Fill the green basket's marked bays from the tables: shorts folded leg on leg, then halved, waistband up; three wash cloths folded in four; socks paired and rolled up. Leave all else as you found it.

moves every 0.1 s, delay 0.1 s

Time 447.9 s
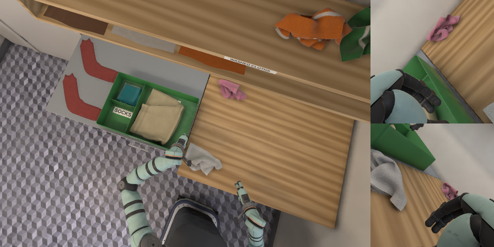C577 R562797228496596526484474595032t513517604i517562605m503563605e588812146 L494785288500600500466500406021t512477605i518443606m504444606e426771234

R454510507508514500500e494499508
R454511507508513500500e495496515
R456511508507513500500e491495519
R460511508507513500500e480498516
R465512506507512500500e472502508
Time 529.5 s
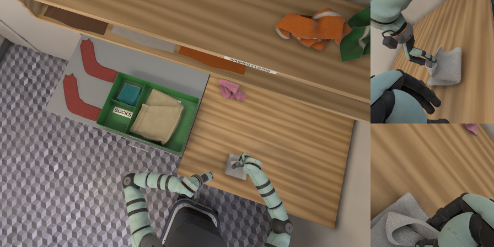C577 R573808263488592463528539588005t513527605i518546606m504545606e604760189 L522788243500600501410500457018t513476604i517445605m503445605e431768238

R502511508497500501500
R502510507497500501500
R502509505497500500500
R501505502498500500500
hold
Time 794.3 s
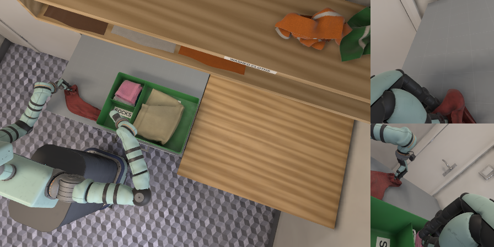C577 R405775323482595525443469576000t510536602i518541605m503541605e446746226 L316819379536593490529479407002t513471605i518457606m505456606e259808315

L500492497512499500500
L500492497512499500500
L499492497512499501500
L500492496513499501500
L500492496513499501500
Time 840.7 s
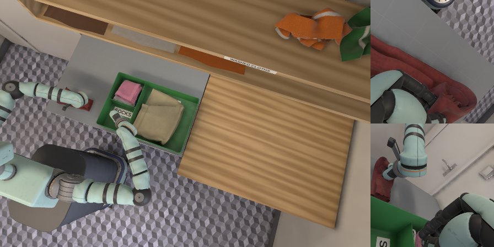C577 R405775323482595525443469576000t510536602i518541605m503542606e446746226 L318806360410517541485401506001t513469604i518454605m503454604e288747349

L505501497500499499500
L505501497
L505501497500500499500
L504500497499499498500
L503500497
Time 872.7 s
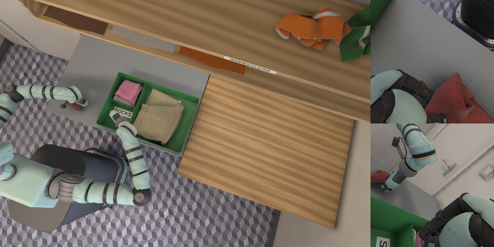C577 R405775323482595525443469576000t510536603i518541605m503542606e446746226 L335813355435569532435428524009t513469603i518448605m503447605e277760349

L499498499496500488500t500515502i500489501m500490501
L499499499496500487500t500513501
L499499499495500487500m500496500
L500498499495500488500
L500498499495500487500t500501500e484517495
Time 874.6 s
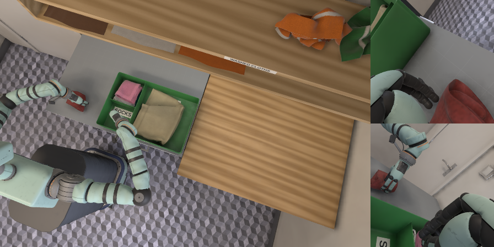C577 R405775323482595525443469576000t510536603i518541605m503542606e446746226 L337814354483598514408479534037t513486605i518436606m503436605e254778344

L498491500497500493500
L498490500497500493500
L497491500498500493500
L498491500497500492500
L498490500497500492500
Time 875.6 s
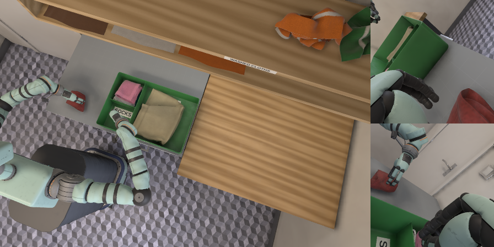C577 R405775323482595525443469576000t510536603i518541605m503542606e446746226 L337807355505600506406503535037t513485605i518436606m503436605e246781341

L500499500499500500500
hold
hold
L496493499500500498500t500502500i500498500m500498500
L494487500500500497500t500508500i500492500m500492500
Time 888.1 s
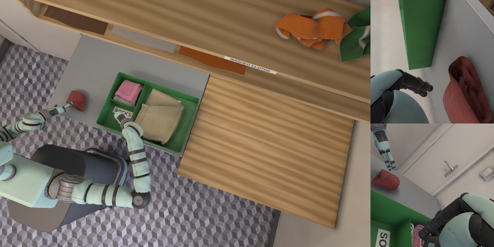C577 R413771320482596522439471574000t510536603i518541605m503542606e446745223 L319801348494571571401507484081t513511603i518412605m503410605e237809307

R519489491499497499500 L501492506487508500500
R520490490499497498500 L501493506487508500500
R520490489498496498500 L502494506486508499500
R521489489498496498500 L502495506486508499500
R521489489498496498500 L502496507486508501500
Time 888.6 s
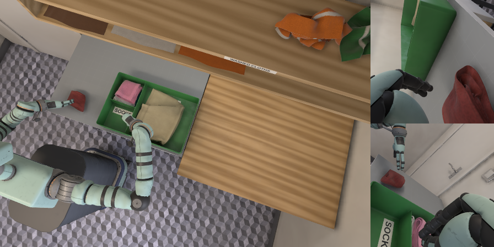C577 R425766315483597518433475570000t510536603i518541605m503542606e446743221 L321798351504586550400505498081t513511603i518412605m503410605e238802318

R521490489498496498500e500501501 L502497507486509502500
R521490488499496498500e501505504 L503498507486509503500
R521491487499496498500e501502504 L503499507487508503500
R521491488498496498500e501501505 L503500507487507503500
R520490488498496498500e501501506 L503499507488507503500
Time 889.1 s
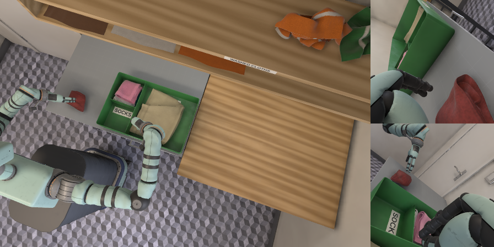C577 R438762309484598515427479565000t510536603i518541605m503542606e446743221 L323798355505597525401502514081t513511603i518412605m503410605e239794329

R518492488498496498500e501499506 L503501506488507503500
R518492488498497498500e501506508 L503502506489507503500
R517491489499497499500e502519516 L503502506490507502500
R515493490499497499500e501531524 L503502506491506502500
R508496494e500525520 L501501503494503502500
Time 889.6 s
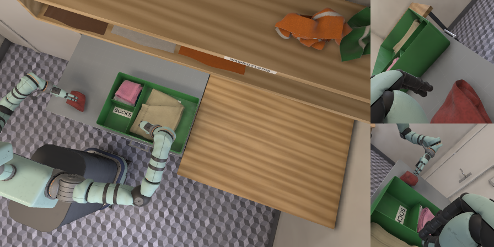C577 R448758303486598512423481561000t510536603i518541605m503542606e446747225 L325800357502600505403500526081t513511603i518412605m503410605e243787336

R501498498e500509510
Re500502504
L498498499
hold
Li500498499
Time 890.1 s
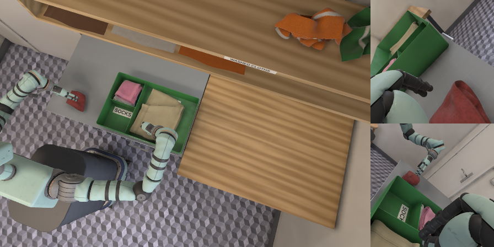C577 R450757302486598511422483560000t510536603i518541605m503542606e446753230 L326800358500600500404500528081t513511603i518412605m503410605e245786337

Lt500504499i500493497m500497499
Lt499511494i500485492m500490495
Lt500517490i500480488m500487492
Lt500515489i500480486m500483488
Lt501510491i500488491
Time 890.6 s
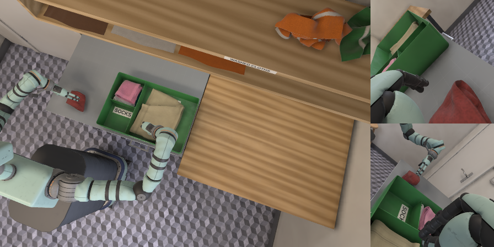C577 R450757302486598510422483560000t510536603i518541605m503542606e446753230 L326800358500600500404500528081t512521598i518402600m503402601e245786337

Li500493493m500493494
Lt500502497i500495494m500497497
Li500495495
Li501496495
Li501497496
Li500498496
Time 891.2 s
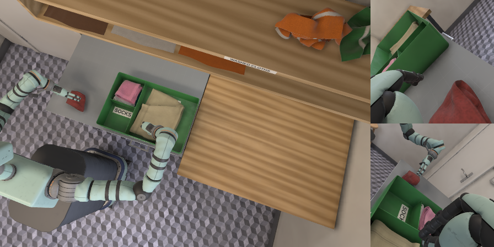C577 R450757302486598510422483560000t510536603i518541605m503542606e446753230 L326800358500600500404500528081t513531589i518390592m503389591e245786337

hold
hold
L500504499500500499500i500501500
L501509499
L502512499
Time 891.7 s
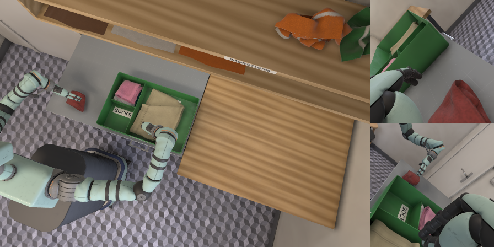C577 R450757302486598510422483560000t510536603i518541605m503542606e446753230 L326801358500600500404501528081t513531589i518388589m503389591e245786337

L502513498
L502513498500500499500
L501514499
L500514499500500499500
L500514499e505511491
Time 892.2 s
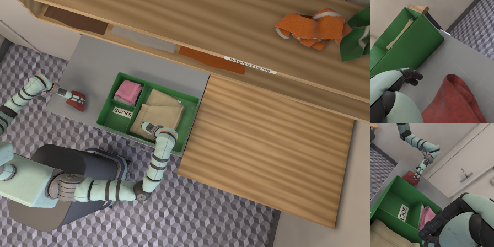C577 R450757302486598510422483560000t510536603i518541605m503542606e446753230 L327809358501600499404501528081t513531589i517390590m503389591e246791333

L500514499
L499514499
L498514500
L499513500
L499512499
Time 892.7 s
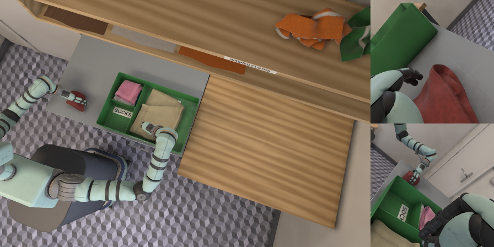C577 R450757302486598510422483560000t510536603i518541605m503542606e446753230 L328819358502600499404502528081t513531589i517390590m503389591e247796329

L499511499
hold
L499500499
hold
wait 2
L499497500t500496505i500506505m500505504
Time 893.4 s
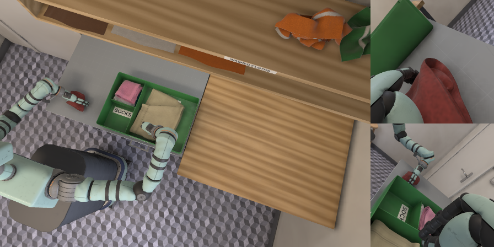C577 R450757302486598510422483560000t510536603i518541605m503542606e446753230 L328823358502600499404502528081t513531589i517390590m503389591e248798327

L499496500t500490508i500511508m500510508
L499496499t500489509i500513509m500512509
L499496499t500491506i500513508m500512508
L499496500i500512507m500513507
L499496500t500496502i500511506m500512505
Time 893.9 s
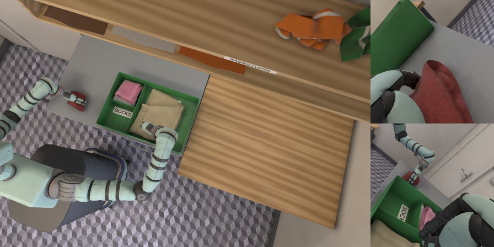C577 R450757302486598510422483560000t510536603i518541605m503542606e446753230 L328822358502600499404502528081t513520598i517405601m503403601e248797327

Lt500495503i500504503m500506503
L498497499t500493504i500504502m500505502
L498497500t500492504m500505501
L499497500t500493503
R499498499 L499497499t500494502i500503501
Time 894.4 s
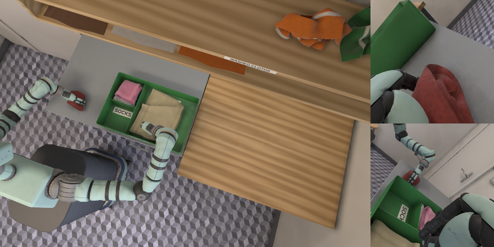C577 R450757302486598510422483560000t510536603i518541605m503542606e446753230 L328820358502600499404502528081t513512603i517413605m503413605e247797328

Lt500483504i500512503m500505501
Lt501471504i500520503m500510501
Lt501477502i500516501m500509500
Lt500490501i500505500m500504500
Lt500500499i500498499
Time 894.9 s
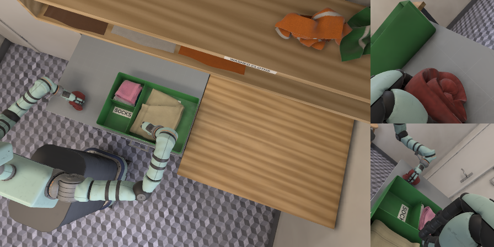C577 R450757302486598511422483560000t510536603i518541605m503542606e446753230 L328820358502600500404502528050t513490607i517432608m503422606e247796328

Lt500505499i500495498m500499499
Lt500507499i500495499m500498500
Lt500506499i500497499m500499500
Lt500505499
Lt500505499i500499499
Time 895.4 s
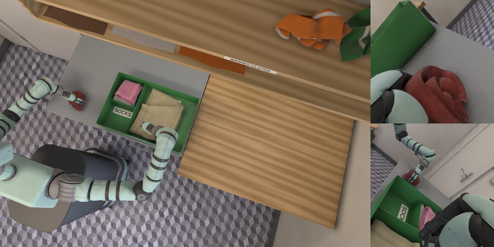C577 R451757302486598511422483560000t510536603i518541605m503542606e446753230 L328820358502600499404502528059t513495606i517426606m503421606e247796328

Lt500505499i500498499
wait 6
Lt500501499
hold
Lt500501500
Lt500499500i500501500m500502499
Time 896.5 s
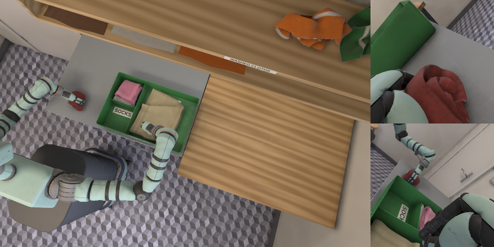C577 R451757302486598510422483560000t510536603i518541605m503542606e446753230 L328820358502600499404502528066t513501604i517424605m503421606e247796328

hold
Lt500496500i500503500m500502499
Lt500487500i500509500m500505500
Lt501475499i500517500m500510500
Lt502467495i500522497m500514499
Lt502471492i500521495m500515497
Lt502476491i500519494m500516497
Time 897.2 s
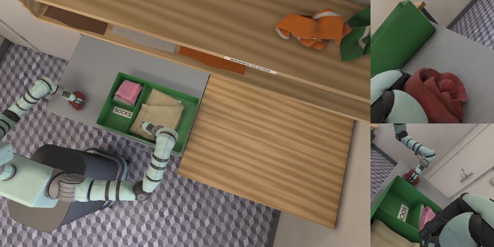C577 R451757302486598510422483560000t510536603i518541605m503542606e446753230 L328820358502600499404502528029t513478604i517440605m503432605e247796328

Lt501488496i499512497m500511499
Lt500497499i499507499m500505500
Lt500499500i500504500m500503500
L499498500t499500500i500503500m500503500
Lt499501501i500502501m500502501
L499498499t499501501i500501501
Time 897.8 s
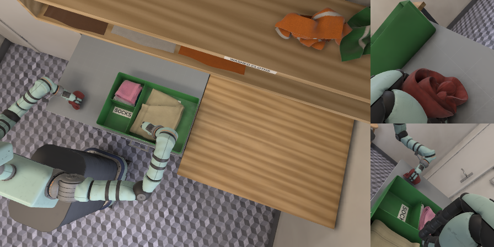C577 R451757302486598511422483560000t510536603i518541605m503542606e446753230 L328820358502600499404502528013t514472602i518448604m503444604e247796328

Lt499501501
hold
Lt500499500m500502500
Lt500499500
Li500501500
Lt500499500
Lt500499500
L499498500
L499495500
L499492499
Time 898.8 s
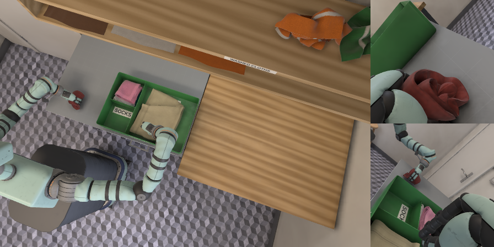C577 R451757302486598510422483560000t510536603i518541605m503542606e446753230 L328819358502600499404502528018t513478605i518448605m503445605e247796328

L499490499
L499489499
L499489500
L498489500e502498502
L498489499
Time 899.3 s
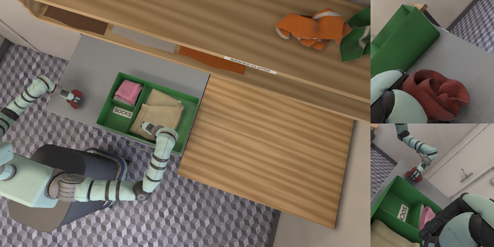C577 R451757302486598510422483560000t510536603i518541605m503542606e446753230 L328815358502600500404502528018t513478605i518448605m503445605e247794331

L499489499
L499489500
L499490499
L499490499
L499491500
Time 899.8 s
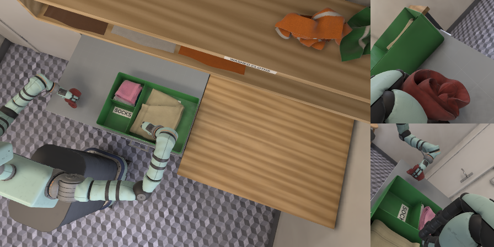C577 R451757302486598510422483560000t510536603i518541605m503542606e446753230 L328809358502600499404502528018t513478605i518448605m503445605e247792332

hold
hold
L499498499
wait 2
L501490498
L504481497500501500500
L506478497
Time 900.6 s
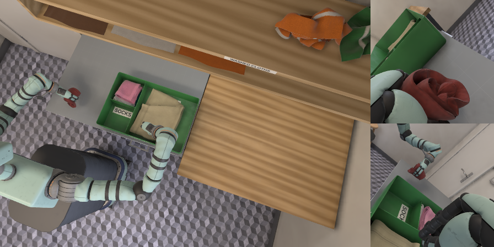C577 R451757302486598510422483560000t510536603i518541605m503542606e446753230 L328806358502600499404502528018t513478605i518448605m503445605e247790334

L507478496
L509479495499501501500
L510480495
L512482495e514491508
L513483493500500501500e516493507
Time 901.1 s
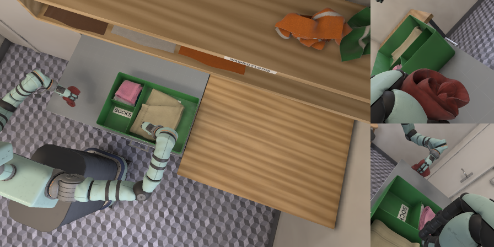C577 R451757302486598510422483560000t510536603i518541605m503542606e446753230 L333795356500600499405501530018t513478605i518448605m503445605e251782340

L516485492499501501500
L519486491
L522486490500500501500
L525487488500500501500
L528488487499501501500
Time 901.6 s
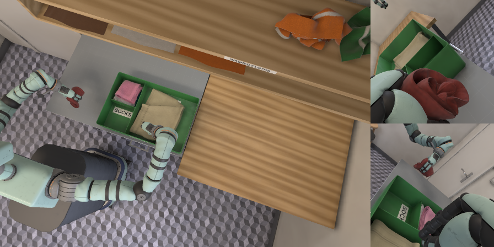C577 R451757302486598510422483560000t510536603i518541605m503542606e446753230 L344788351498600498405499531018t513478605i518448605m503445605e261777344

L530489487
L530491487e532493498
L530493486500500501500e532494496
L530495486e532493495
L530497486499501500500e530494494
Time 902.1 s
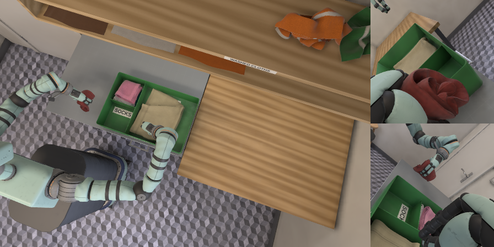C577 R451757302486599510422483560000t510536603i518541605m503542606e446753230 L361783344495600496405497532018t513478605i518448605m503445605e277771345

L531499485499501501500e531494492
L532500484e530489493
L533500484500500500500e528484493
L532500486500500500500e529486490
L528501487500500501500
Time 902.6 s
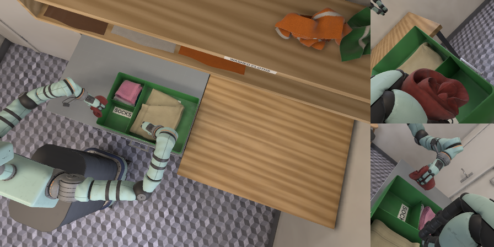C577 R451757302486599510422483560000t510536603i518541605m503542606e446753230 L379783336493600495406495533018t513478605i518448605m503445605e294765341

L524502488
L519502491499500500500
L513503493
L509506494
L507508495
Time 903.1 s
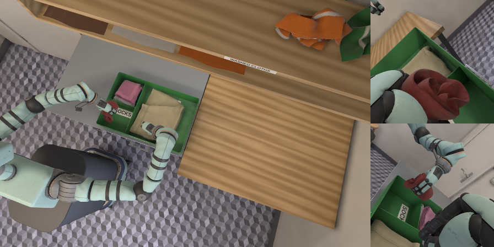C577 R451757302486598510422483560000t510536603i518541605m503542606e446753230 L392786330491599494406493533018t513478605i518448605m503445605e306761335

L507511496
L506513497
L504515497e504503496
L502515498e502500499
L501515498e502502498
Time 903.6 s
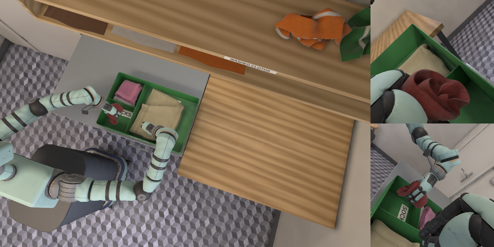C577 R451757302486598510422483560000t510536603i518541605m503542606e446753230 L396792328491599494406493533018t513478605i518448605m503445605e309763332

L500514499
L499507499
hold
hold
hold
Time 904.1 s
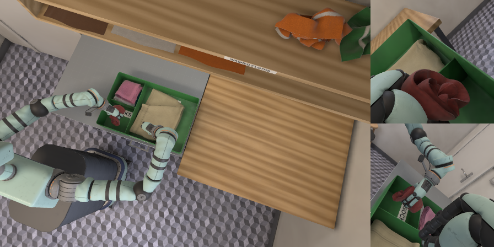C577 R451757302486598510422483560000t510536603i518541605m503542606e446753230 L397799328491599494406494533018t513478605i518448605m503445605e309765331

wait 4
L498503499
L498507499e501500500
L498509499e501499500
L498509500e501500499
L498510500e502502498
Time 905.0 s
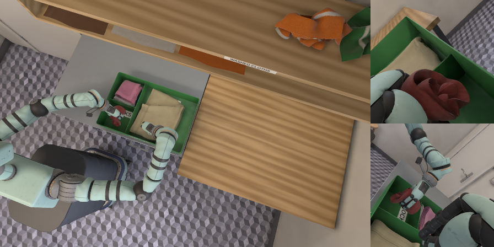C577 R451757302486598511422483560000t510536603i518541605m503542606e446753230 L397803328491599494406493533018t513478605i518448605m503445605e308765332

L498511499
L499511499
L499511499e503501498
L498511499e502500499
L498511500e502501498
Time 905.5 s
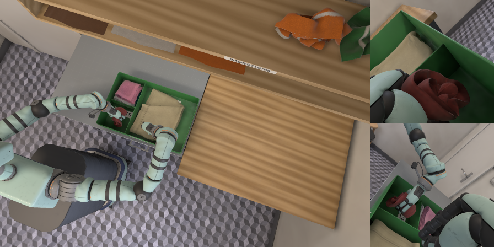C577 R451757302486598510422483560000t510536603i518541605m503542606e446753230 L397810328491599494406493533018t513478605i518448605m503445605e308767331

L498510499e503501498
L498510499e503500499
L499509500e503500498
L499507500e504500497
L498504499e503499498
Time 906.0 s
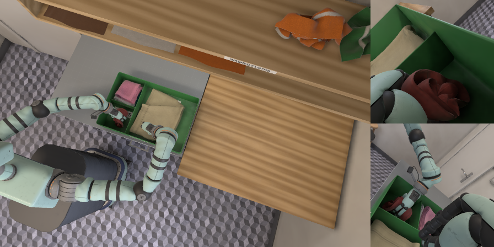C577 R451757302486598510422483560000t510536603i518541605m503542606e446753230 L397816328491599494406494533018t513478605i518448605m503445605e308768331

Le503500499
L498498499
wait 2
Lt500501500i500499500m500499500
Lt499512501i500486502m500487502
Lt500527500i500469500m500470501
